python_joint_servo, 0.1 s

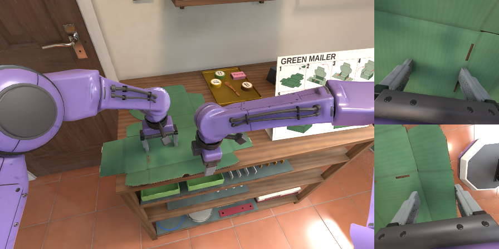R joints 118 37 58 119 -58 -79 2, 425 -109 37, 7 0 -100, -99 -9 -7, 71. L joints 131 -13 23 83 2 -56 53, 527 33 15, 1 0 -100, -10 100 0, 94. Torso joints 645. Base. Head -7 48. Camera 123 -11 560, 67 -9 -74, -13 -99 0
right.servo_j([2.063, 0.642, 1.014, 2.075, -1.009, -1.370, 0.026])
right.gripper.move(0.071)
left.servo_j([2.286, -0.220, 0.396, 1.451, 0.039, -0.973, 0.926])
left.gripper.move(0.094)
torso.move(0.645)
base.move(0.000, 0.000, 0.000)
head.move(-0.131, 0.838)

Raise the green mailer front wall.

right.servo_j([2.091, 0.629, 1.037, 2.012, -0.929, -1.413, -0.019])
right.gripper.move(0.070)
left.servo_j([2.252, -0.225, 0.388, 1.444, 0.028, -0.946, 0.912])
torso.move(0.644)
base.move(0.000, 0.000, 0.001)
